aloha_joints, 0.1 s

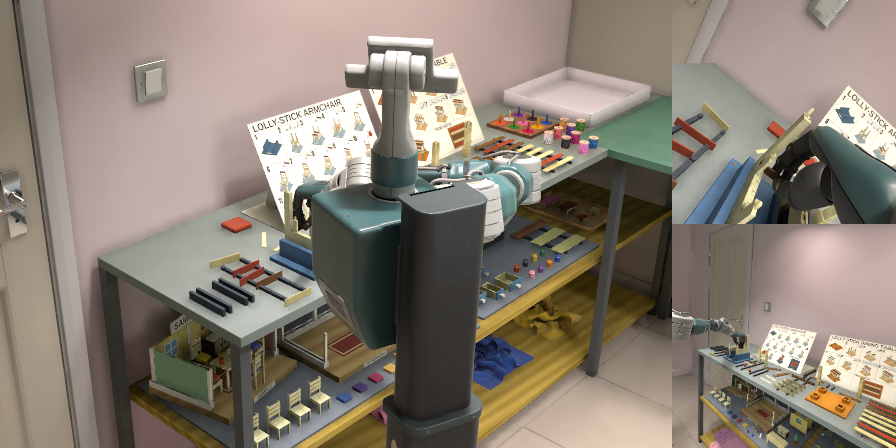R joints 71 53 -83 106 37 -42 50, 625 -115 89, 29 10 -95, 88 35 31, 0, tips 15 40 124, 24 54 125, 7 53 125, -10 43 55, -22 42 51. Torso joints 661. Base. Camera -1165 732 1037, 80 -42 -43, -46 -89 1
[1.244, 0.923, -1.444, 1.846, 0.651, -0.741, 0.877, 0.00, 0.015, 0.040, 0.124, 0.024, 0.054, 0.125, 0.007, 0.053, 0.125, -0.010, 0.043, 0.055, -0.022, 0.042, 0.051, 0.661, 0.000, 0.000, 0.000]

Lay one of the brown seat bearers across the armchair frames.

[1.247, 0.917, -1.448, 1.837, 0.658, -0.744, 0.868, 0.00, 0.016, 0.050, 0.121, 0.023, 0.051, 0.124, 0.006, 0.047, 0.122, -0.010, 0.043, 0.056, -0.022, 0.042, 0.050, 0.661, 0.000, 0.000, 0.000]
